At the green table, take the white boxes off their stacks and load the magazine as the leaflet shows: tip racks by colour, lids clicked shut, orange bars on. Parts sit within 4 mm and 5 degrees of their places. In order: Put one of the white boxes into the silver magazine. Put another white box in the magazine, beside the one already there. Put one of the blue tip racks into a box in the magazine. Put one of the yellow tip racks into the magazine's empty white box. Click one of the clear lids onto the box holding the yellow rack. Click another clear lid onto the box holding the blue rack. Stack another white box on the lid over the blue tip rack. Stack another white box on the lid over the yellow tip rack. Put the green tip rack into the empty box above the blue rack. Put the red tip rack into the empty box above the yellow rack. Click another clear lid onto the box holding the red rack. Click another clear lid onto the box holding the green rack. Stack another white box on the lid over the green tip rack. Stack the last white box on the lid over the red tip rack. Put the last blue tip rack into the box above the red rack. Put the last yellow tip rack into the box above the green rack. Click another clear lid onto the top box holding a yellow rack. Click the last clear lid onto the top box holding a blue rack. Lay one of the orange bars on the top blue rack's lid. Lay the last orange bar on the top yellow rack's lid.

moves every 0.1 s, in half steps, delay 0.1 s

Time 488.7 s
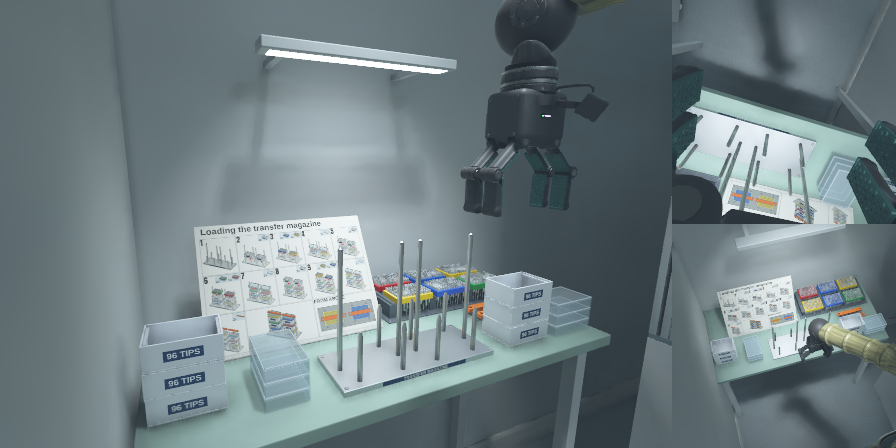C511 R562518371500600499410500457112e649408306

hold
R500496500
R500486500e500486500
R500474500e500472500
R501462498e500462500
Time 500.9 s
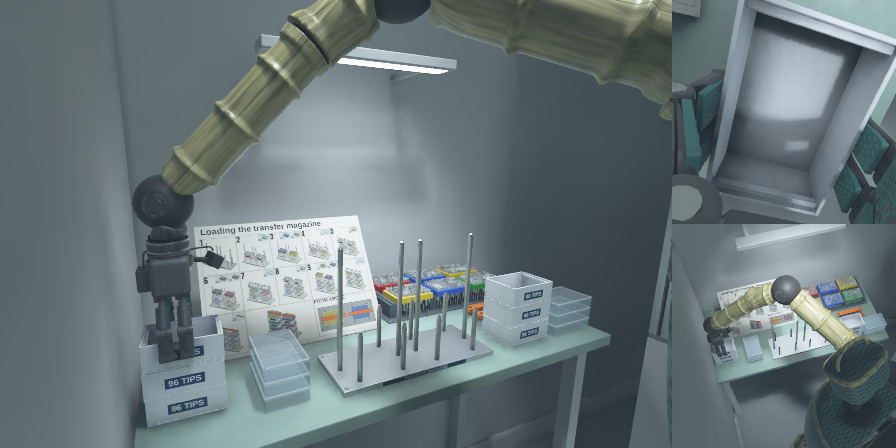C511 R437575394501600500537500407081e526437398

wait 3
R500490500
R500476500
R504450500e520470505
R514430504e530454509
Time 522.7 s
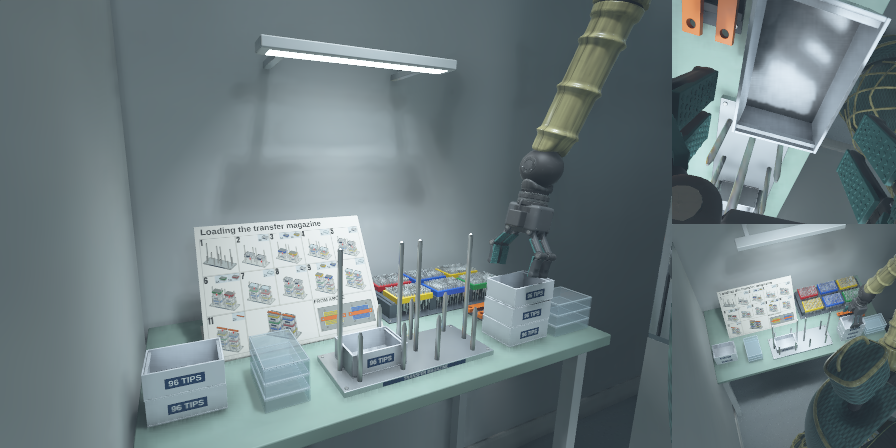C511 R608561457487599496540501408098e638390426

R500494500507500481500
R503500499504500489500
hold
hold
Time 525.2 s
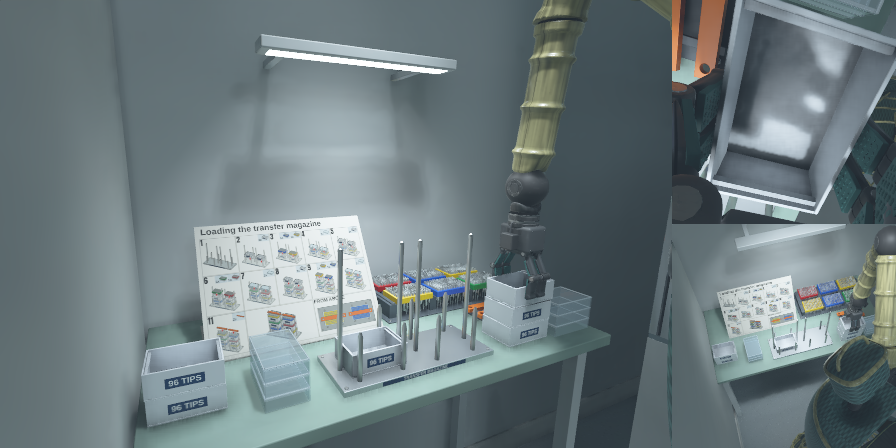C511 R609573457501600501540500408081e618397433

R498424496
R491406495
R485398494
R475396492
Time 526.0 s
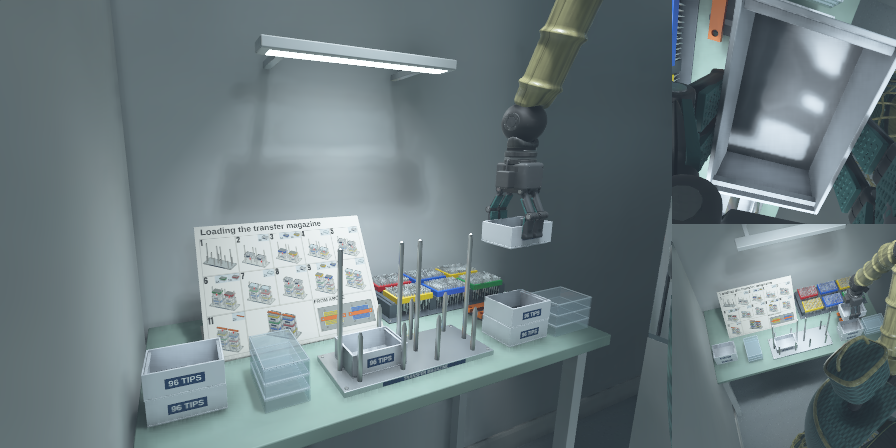C511 R600535454501600501540501408081e627372397

R418434474
R410452472
R402466469
R397484469
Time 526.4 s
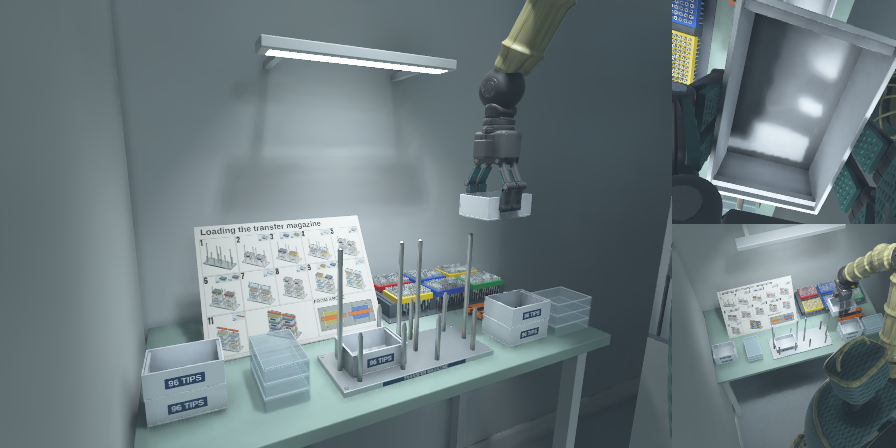C511 R583522448500600501540501408081e619368386

R398502467498500503500
R410522472
R431534480
R461536488
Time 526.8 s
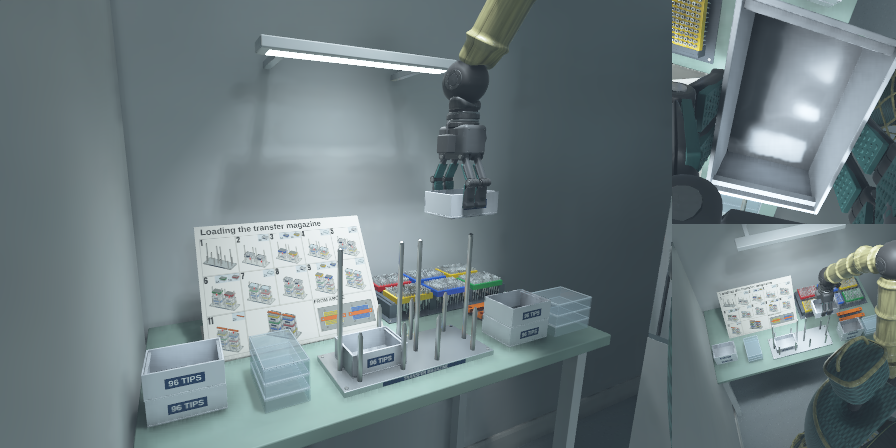C511 R563524442500600500540500408081e607370386

R485528494e475512518
R498516496e489508510
Re497504505
hold
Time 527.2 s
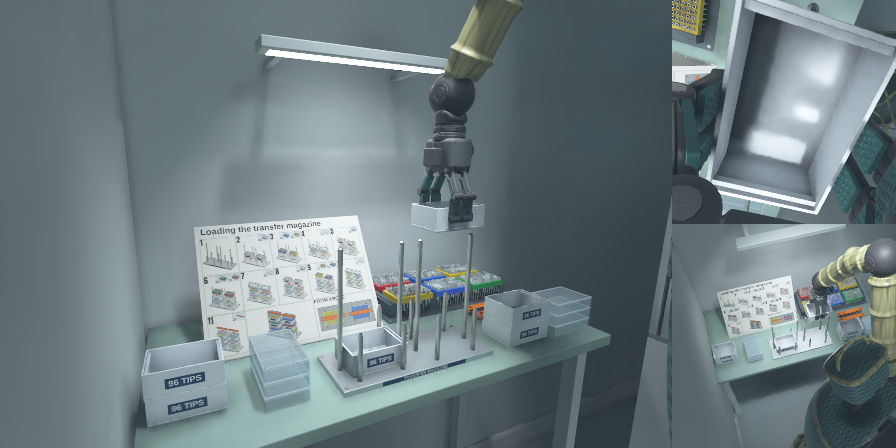C511 R559529441499600500540500408081e604371389

hold
R499508502
R501516503
R502522501
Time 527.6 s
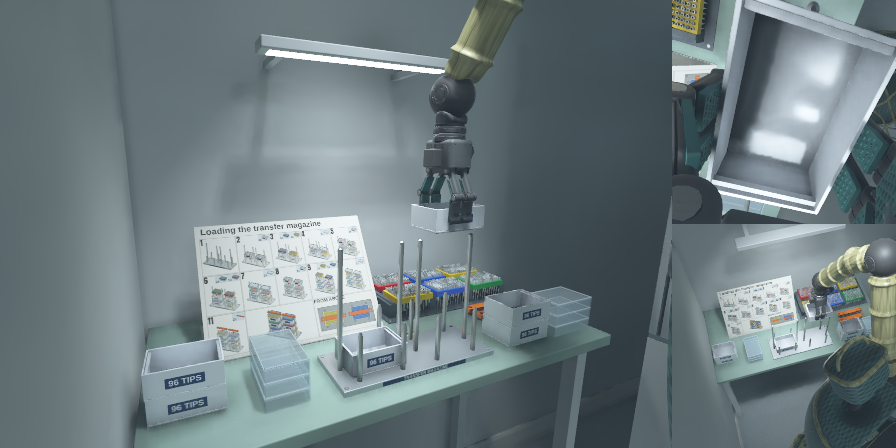C511 R559530441499600500540500408081e603372390

R501526498
R501528498
R500532500
R500550500
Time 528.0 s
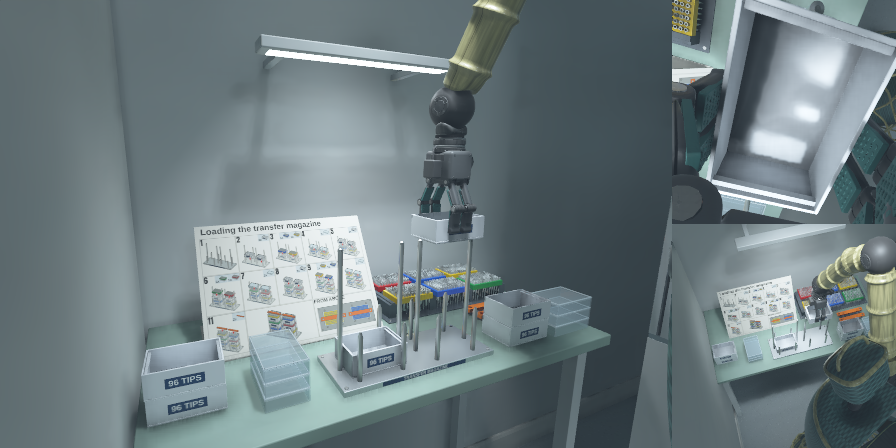C511 R560536441499600500540500408081e599375395

R498568499
R498580499501500498500
R500584500
R500584500501500498500
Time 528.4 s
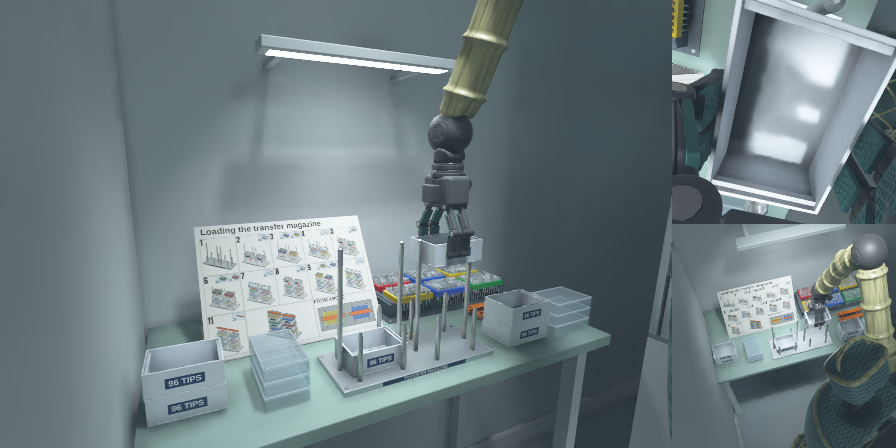C511 R559551441500600500540500408081e589384406

R500584500501500498500
R500586500
R501586498
R501584498
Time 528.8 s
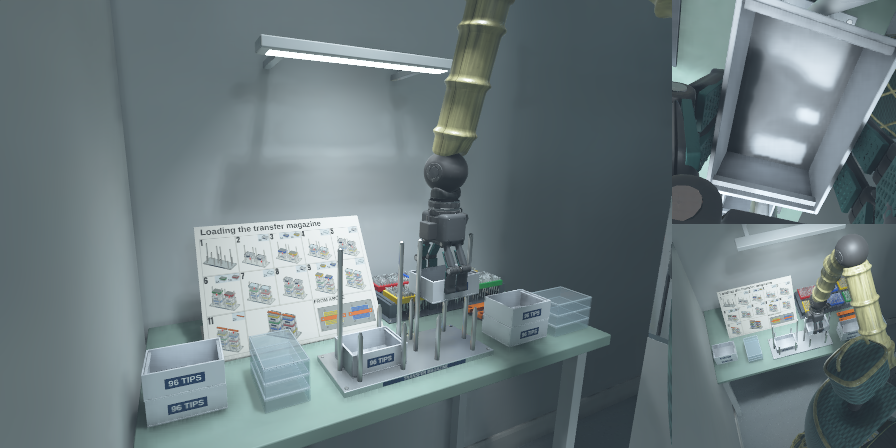C511 R559570441501600500540499408081e578398418

R501582498
R500578500
R500568500
R500548500
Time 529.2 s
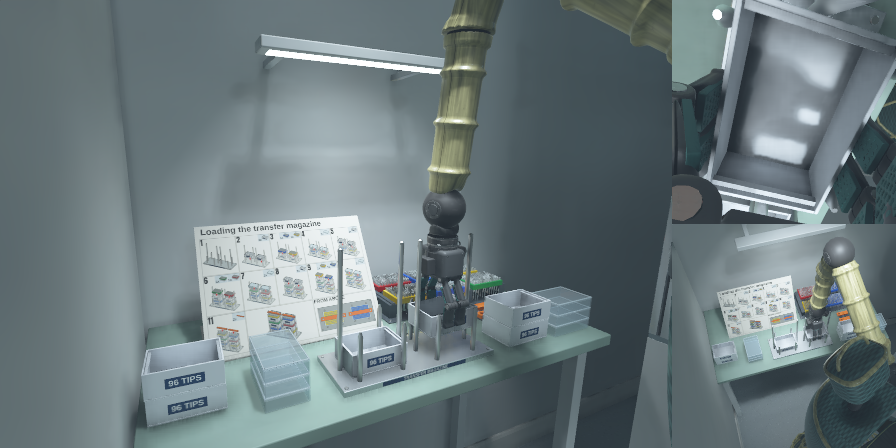C511 R560586441501600500540500408081e571409425

R501530498
R501520498
R501516498
R500508500
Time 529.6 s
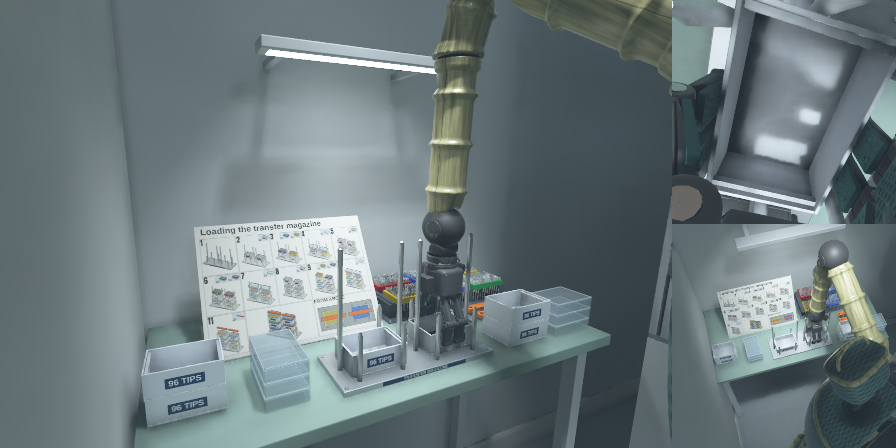C511 R560595441501600500540500408081e568418430

hold
hold
R500504500501500498514
R500504500501500498512
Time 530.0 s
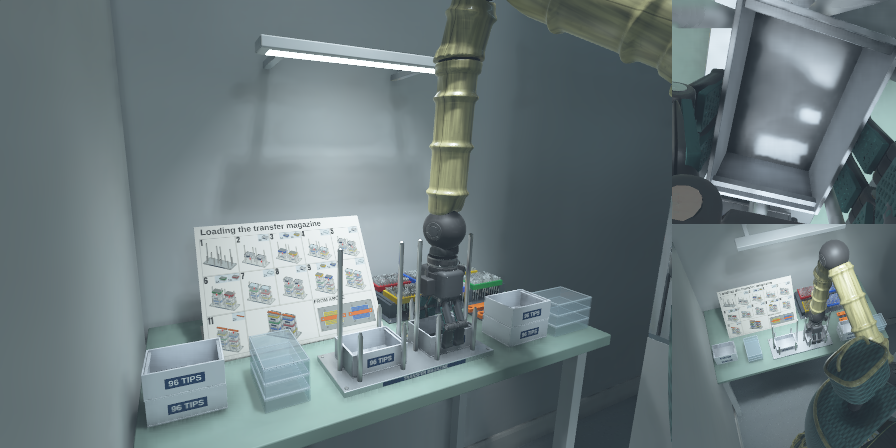C511 R560595441500600500540500408081e568418431

R500502500
hold
R498492499
R500482500
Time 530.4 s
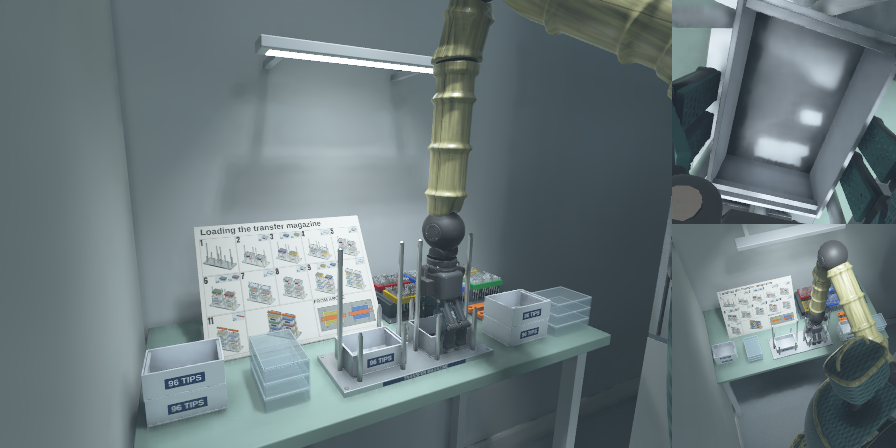C511 R560595441501600500540500408095e567418430

R500462500
R501436498
R499414497
R499400497e540416440
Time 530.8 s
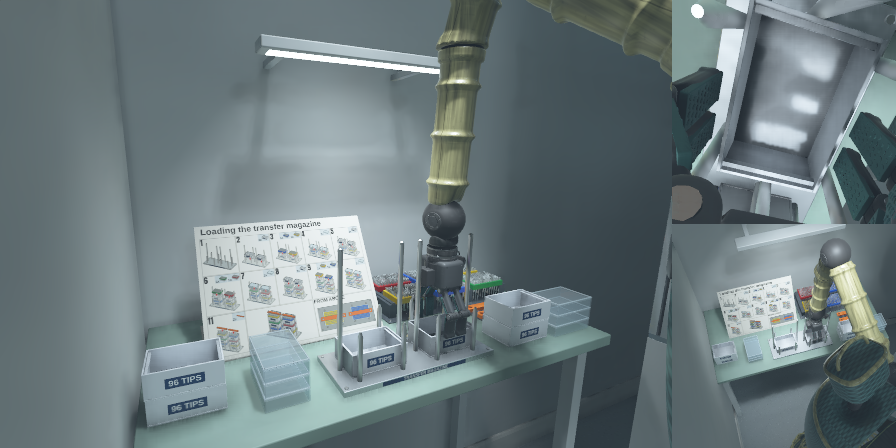C511 R560588441501600500540500408093e571411426

R499394497e545414432
R498392499e553418431
R501392503500500500491e557422432
R503394507e562430432
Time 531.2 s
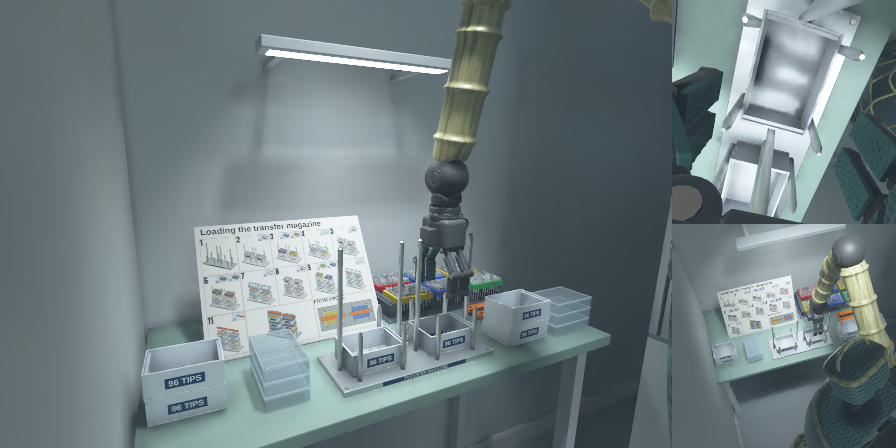C511 R560562441500600501540501408093e584388409

R504396516e564440440
R508400533e565450453
R517418554e561468476
R526444578e552488506
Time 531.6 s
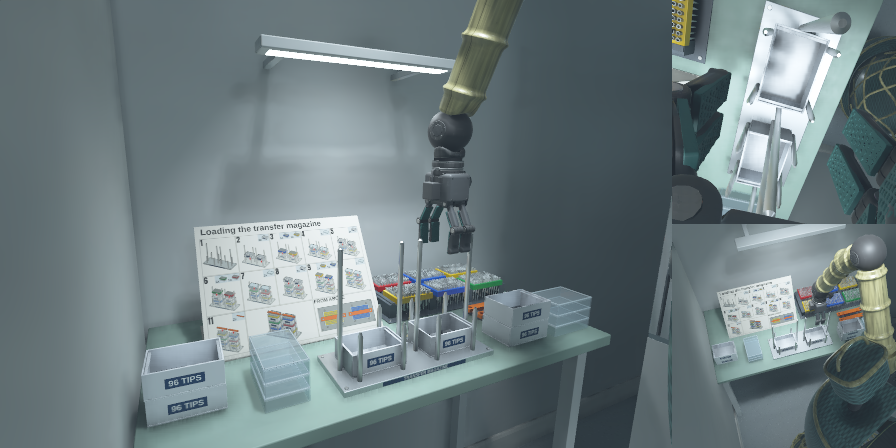C511 R561540446500600501540501408084e598377398

R530472595499500497500e540508535
R530500602e526522558
R531524600e516536570
R530538595e510544573
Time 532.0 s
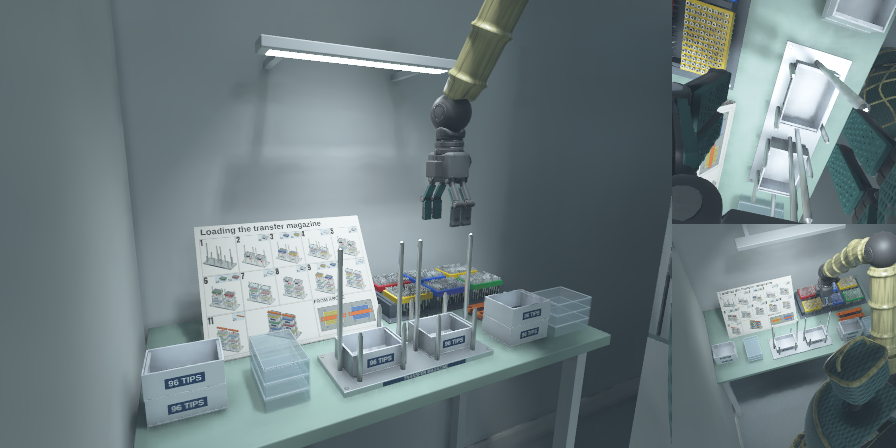C511 R568536466501600500540500408084e606381409

R529548592e506550576
R529558587e503556576
R527566584e502560575
R526572578e502564575
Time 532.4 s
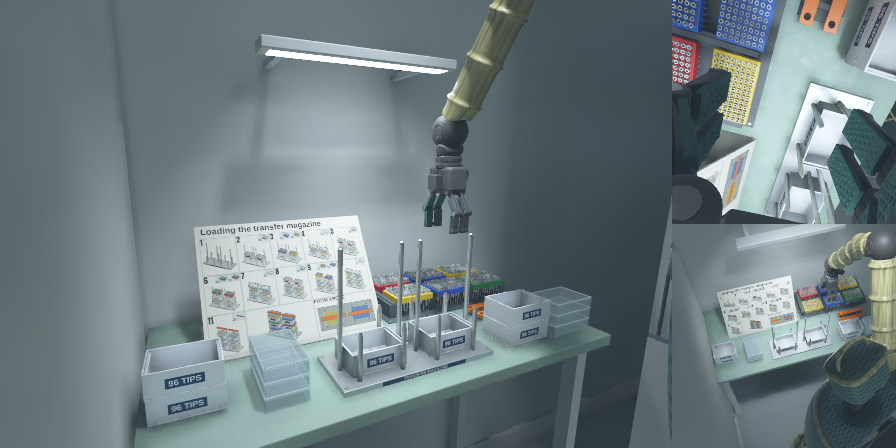C511 R574546485501600500540499408084e608393426

R524576573e501568573
R521582566e497572571
R517584554e495572562
R512582538e492566553
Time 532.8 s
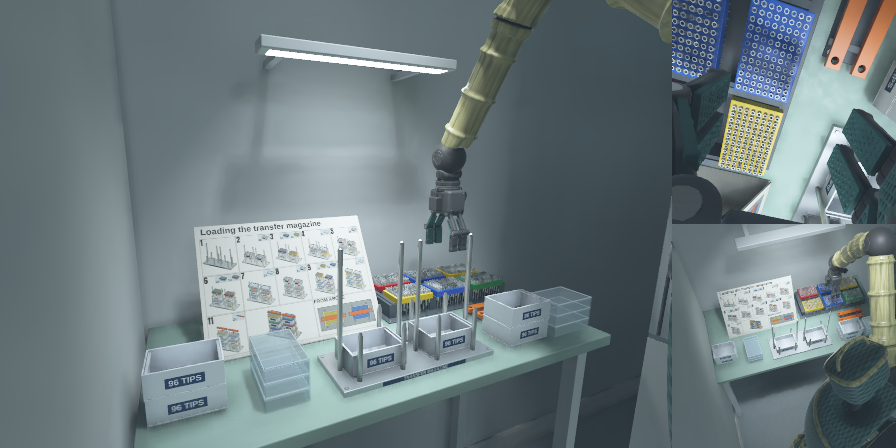C511 R579563501501600500540499408084e608408441

R507568520e491552539
R501546505e492534525
R499524497e495518513
R499508497e496506502
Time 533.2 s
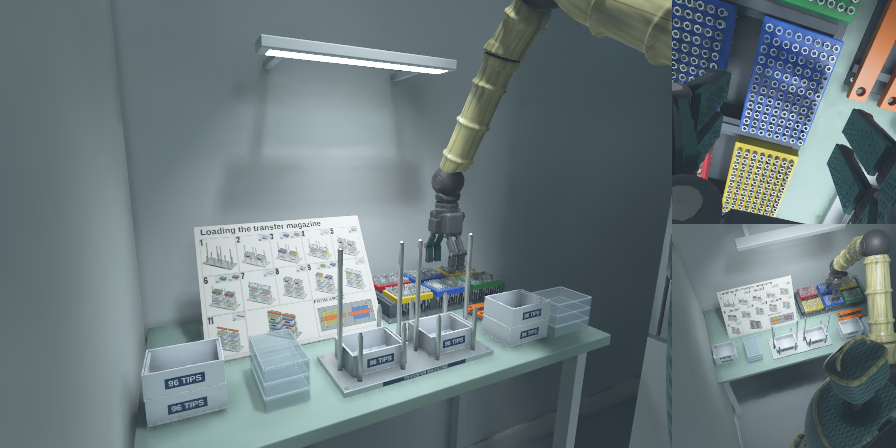C511 R580576505501600500540499408084e606416447

Re498502499
hold
hold
R498508499
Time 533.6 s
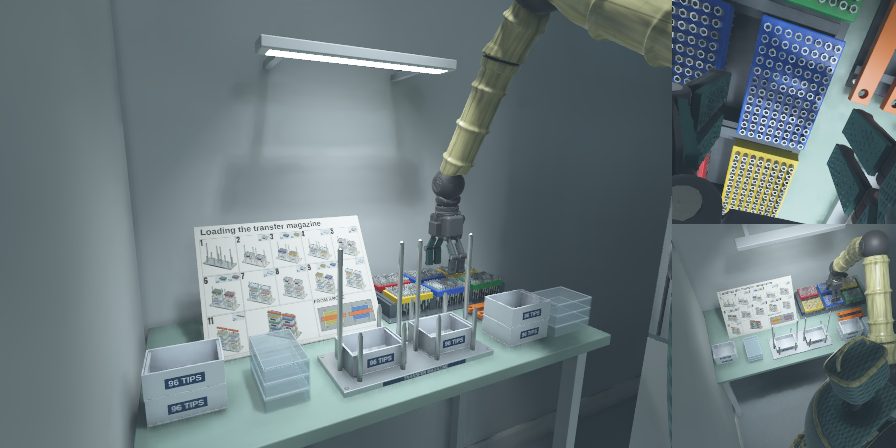C511 R580576505501600501540500408084e606416447

R498518499
R497534498
R497546498
R498548499
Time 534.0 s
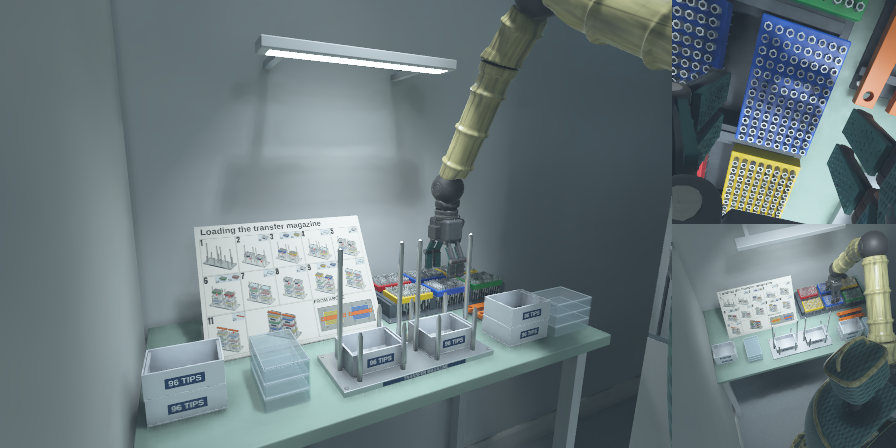C511 R580582505501600500540500408084e604421450

R500542500
R501530498
R499518497
R498506499
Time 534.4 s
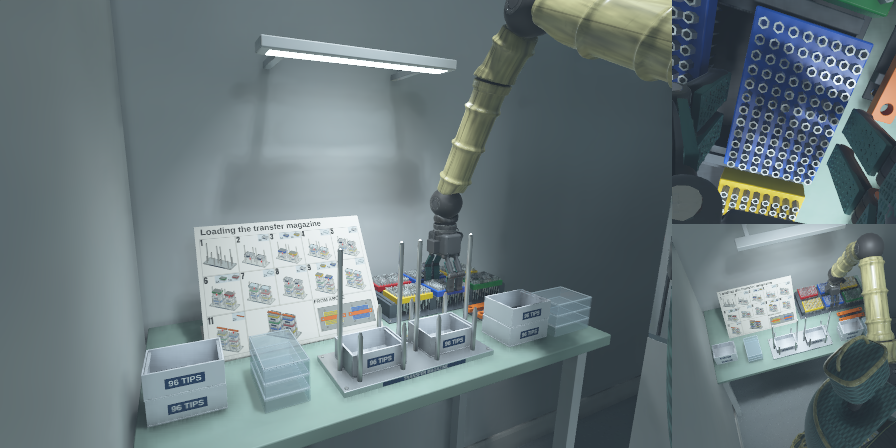C511 R580590505501600500540500408084e603427453

hold
R501500498500498500477
hold
hold
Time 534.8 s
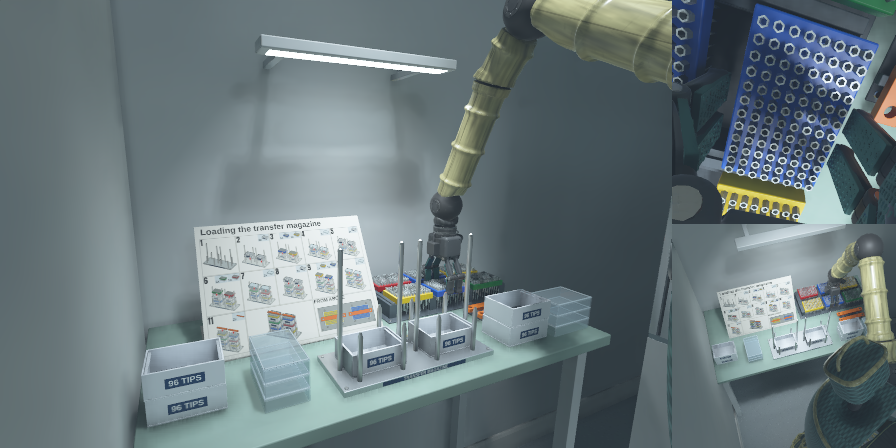C511 R580591505501600501540500409084e603427453

hold
hold
hold
R498486499
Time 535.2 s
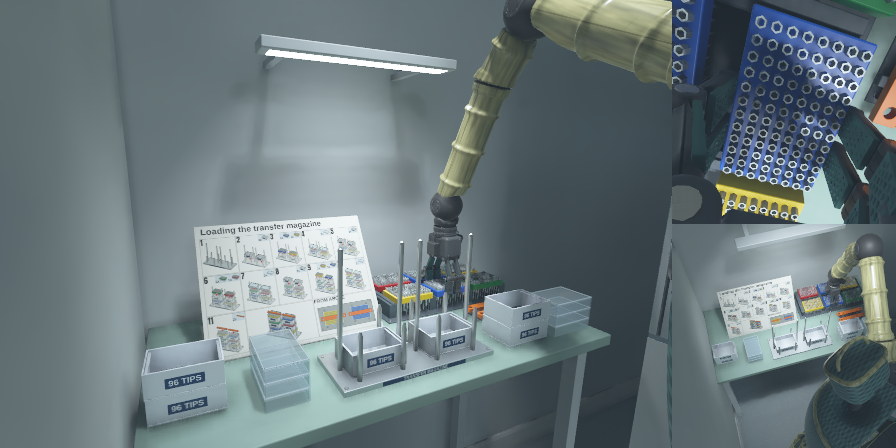C511 R580591505501600500541500409073e603427453

R498472499
R498446499
R499422497
R497404493e514432457
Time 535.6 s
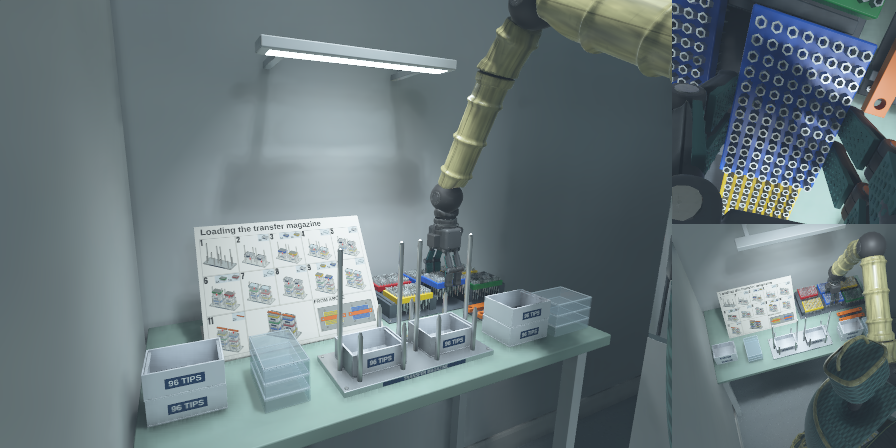C511 R580580505501600501541500409073e606419449

R494396487e509428450
R479398473e502426443
R467408454e492430439
R454418440e481436435
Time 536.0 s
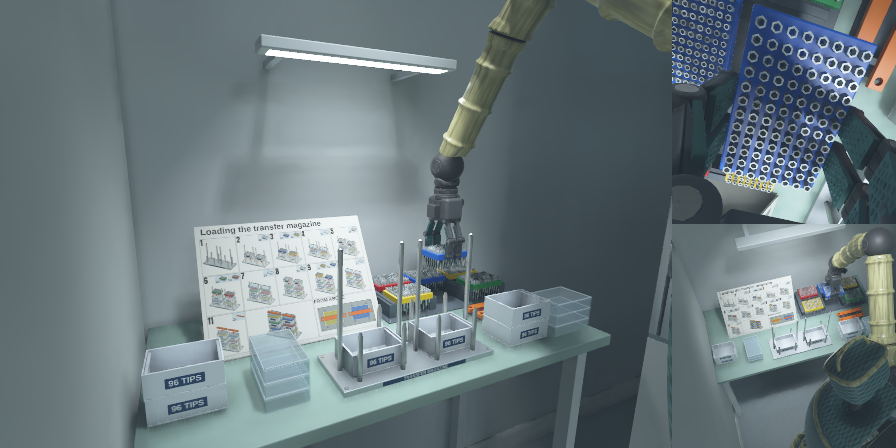C511 R576559500501600501541501409073e607403437

R449428433e477442433
R445434428e475448432
R444440427e475450432
R441444423e474454434
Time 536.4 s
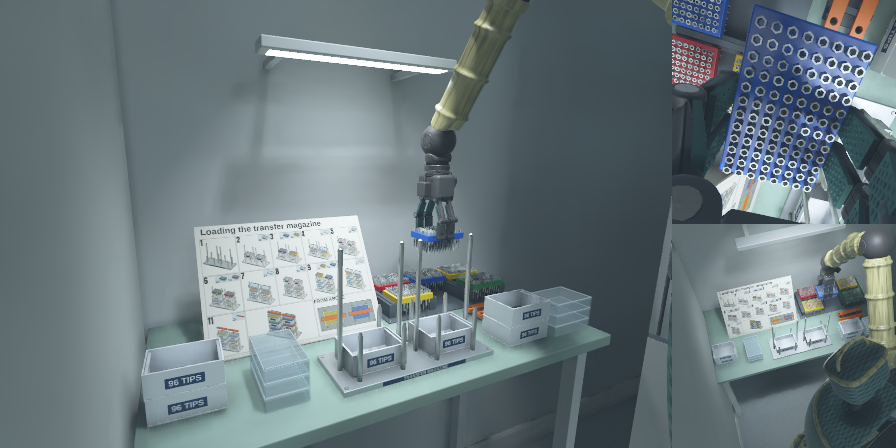C511 R566546487501600501541501409073e603394426

R439448422e475458432
R439452419e475462432
R439454419e475466432
R437456418e475468432
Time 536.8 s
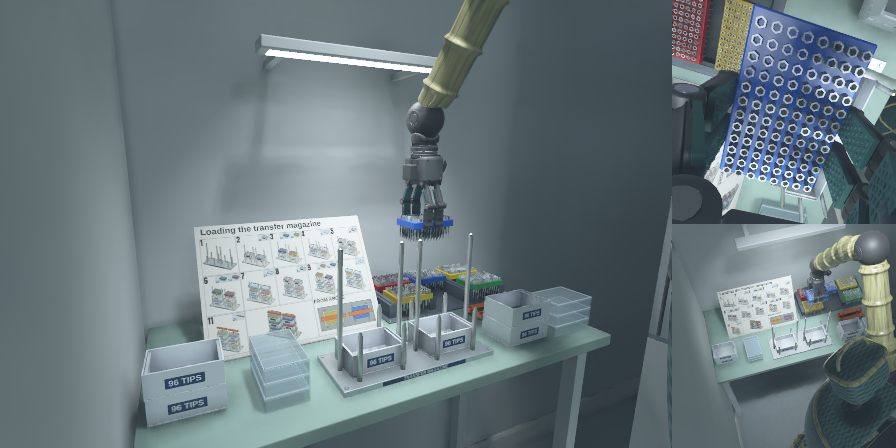C511 R552534468501600501541501409073e595382406

R438458416e477472433
R438462416e477474433
R436464415e477478433
R434468416e478482436
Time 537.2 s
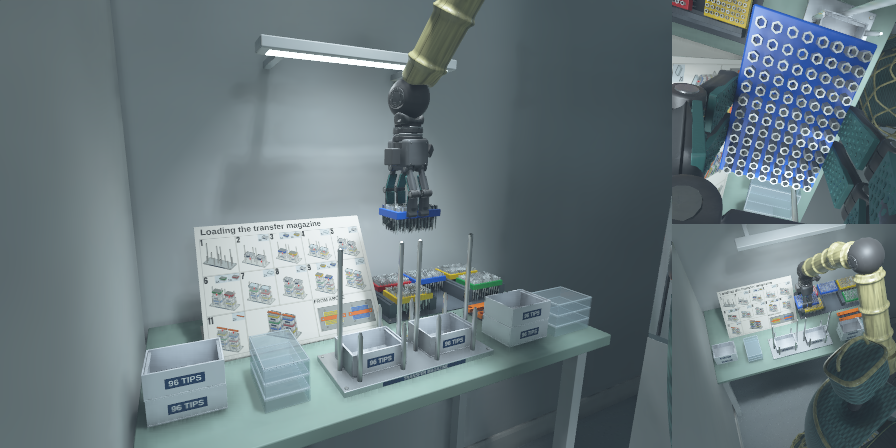C511 R539526450502600501541500409073e590377391

R435470414e478484436
R435476414e477488437
R435482414e475492441
R442496421e470498452
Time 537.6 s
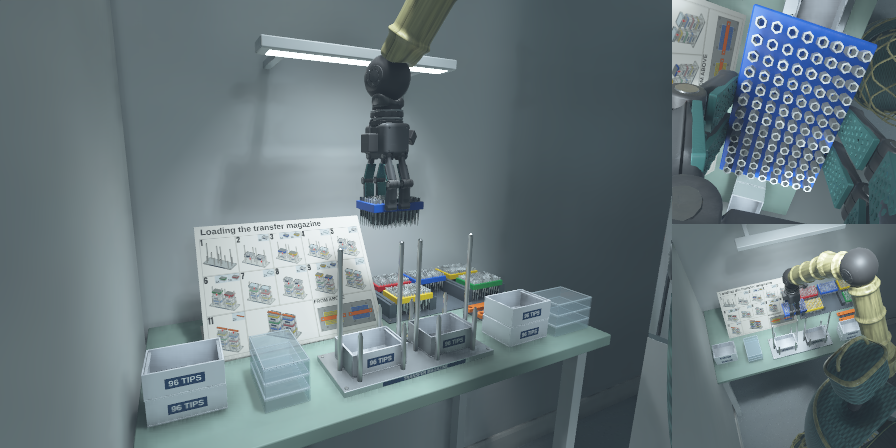C511 R525521431502600501541500409073e584374376

R450508435e471502466
R469520463e476506490
R487524487e484508507
R498516499e496506511
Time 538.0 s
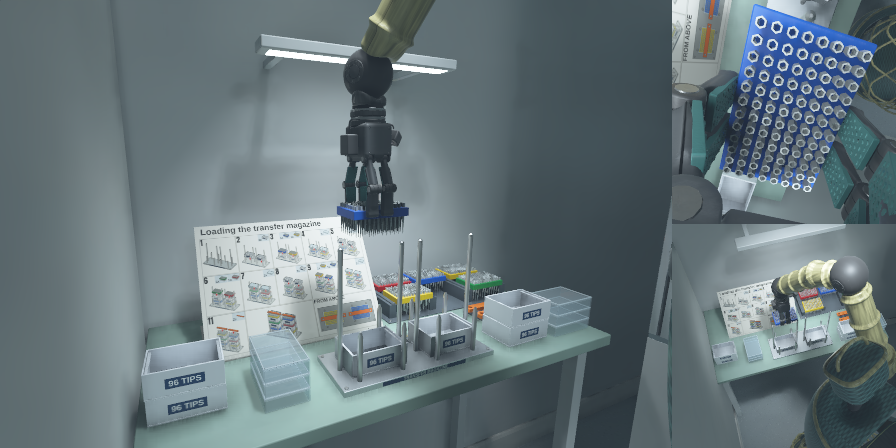C511 R518524422502600501541500409073e578375372

R502506501499500502500e500502504
hold
hold
R498508499501500498500
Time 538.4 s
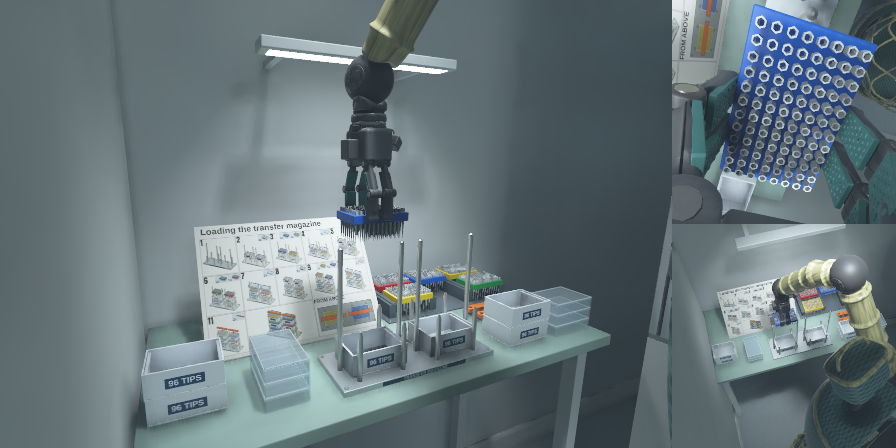C511 R518525422501600500541500409073e578375373

R500520500501502498500
R500532500
R501540498
R501554498
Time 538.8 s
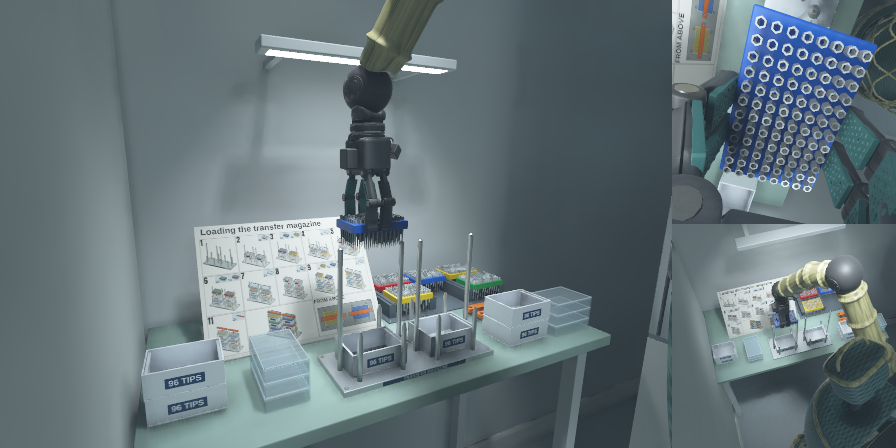C511 R518530422502600501540500408073e575377374

R500568500
R500580500
R500582500
R501582498
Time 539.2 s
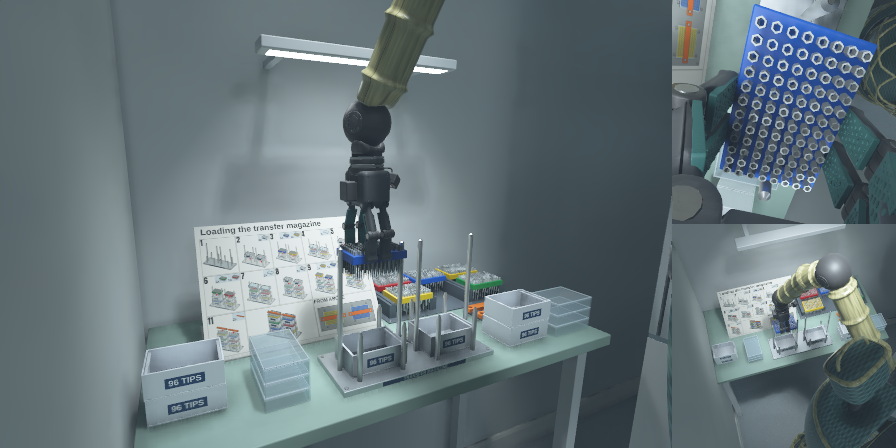C511 R518548423502600500540500408073e564386383

R503580499
R500582500
R500582500
R500582500e450558526
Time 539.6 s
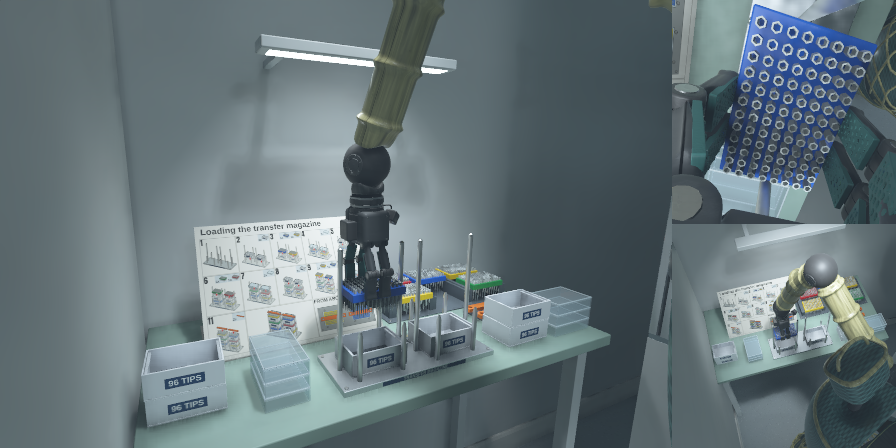C511 R518566423502600500540500408073e554398392

R500580500e451558524
R501574498e458556528
R501564498e466550526
R503548499e477538519
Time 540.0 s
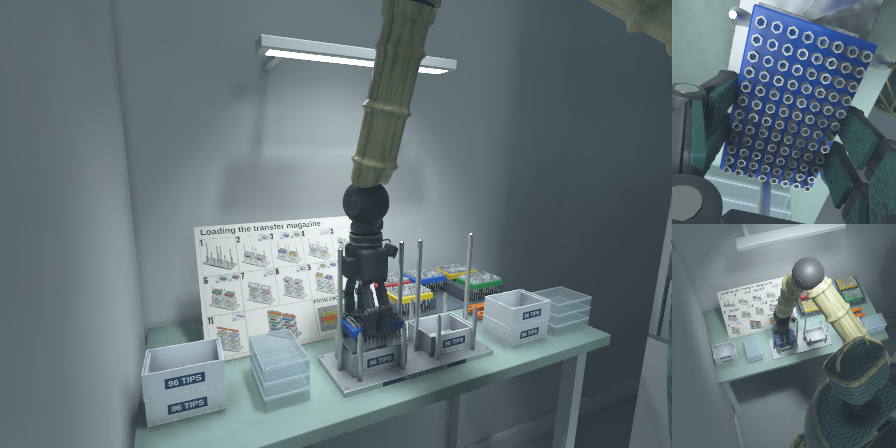C511 R518582422502600501540500408073e545410398

R500530500e486526512
R500518500e490516508
R500514500e492512505
Re496508502
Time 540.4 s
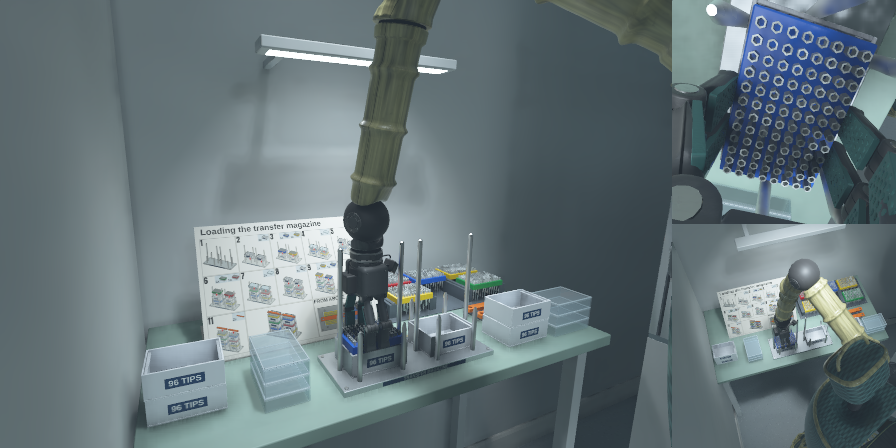C511 R518588423502600501540500408073e542414400

hold
hold
R501504498501500498514
hold
hold
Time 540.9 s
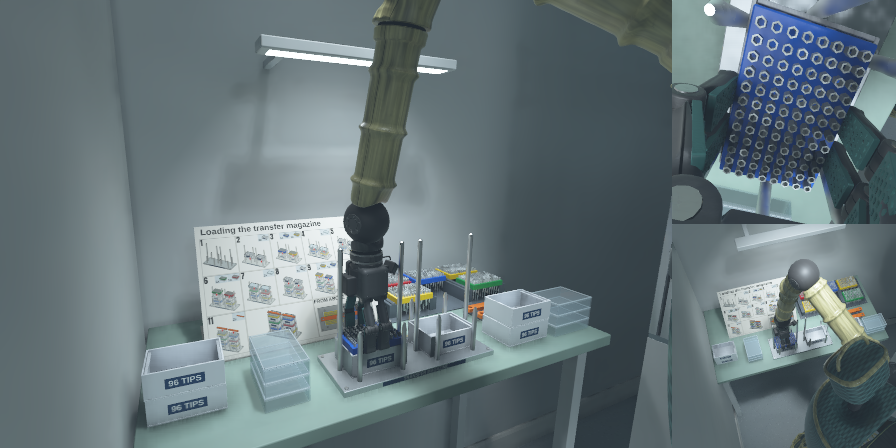C511 R518588422502600501540500408085e542415399

R498498499
R500492500
R500482500
R500462500
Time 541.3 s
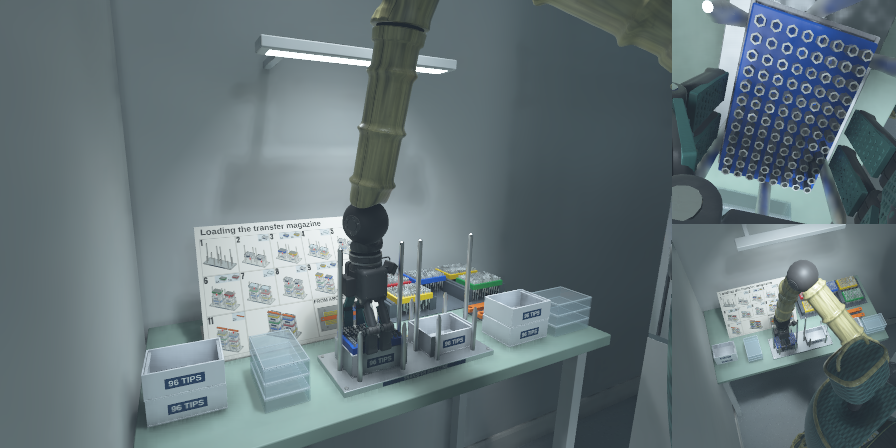C511 R518587423502600501540500408087e542413398

R498436499
R501414498
R501400498
R500394500
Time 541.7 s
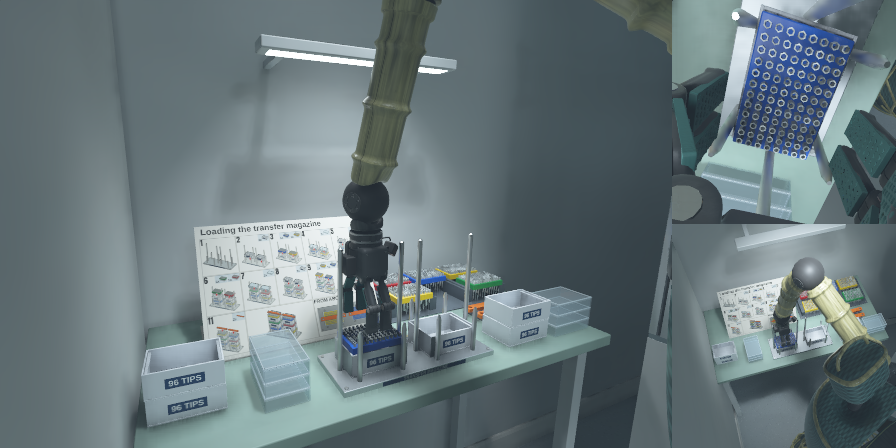C511 R518572422502600501540500408087e551400391

R501392503
R505392508500500500497
R509394517
R516406535498500499500
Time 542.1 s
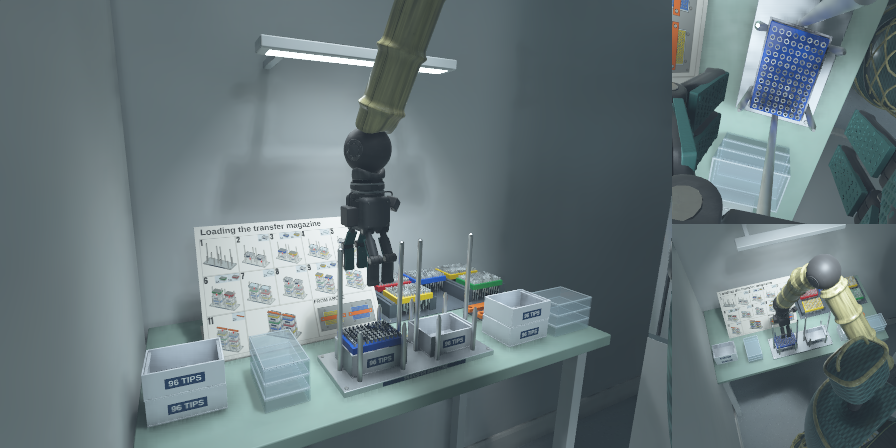C511 R519549424501600502540501408084e565385382

R526422558
R537448578
R542474593
R543502596500500500500e527512560
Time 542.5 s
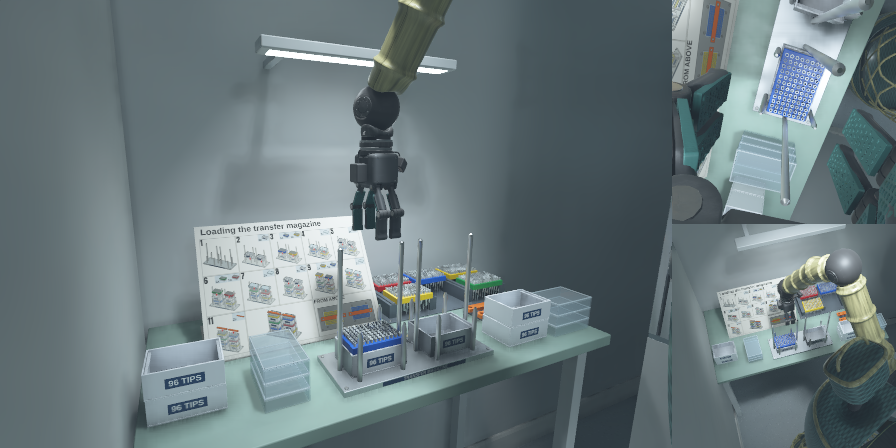C511 R525534437502600501540500408084e578380388

R543522596e517522566
R543534591e511530572
R542544590e509536575
R541552587e506542576
